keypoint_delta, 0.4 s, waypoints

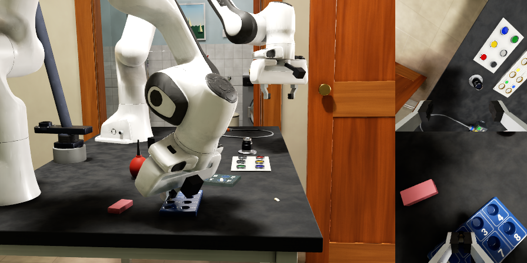R -66 302 946, -39 84 39, 71 0 71, 7. L 252 146 1436, -3 100 -9, -89 -7 -46, 80. Camera 334, 0 18 98, 100 2 0

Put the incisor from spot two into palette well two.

R499502501493502489511501508 L500500500
